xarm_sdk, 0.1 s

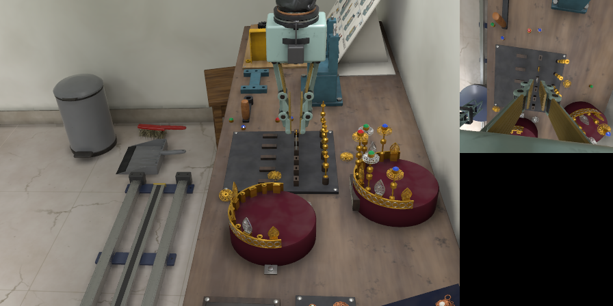R 647 543 100, -1 -1 -100, 100 0 -1, 18. Camera 657 -476 730, -13 81 -57, 99 11 -8
arm.set_servo_cartesian([646.9, 542.7, 99.7, -179.2, 0.8, 89.9])
arm.set_gripper_position(87)

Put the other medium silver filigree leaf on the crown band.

arm.set_servo_cartesian([648.5, 546.3, 91.7, -179.9, -0.3, 89.9])
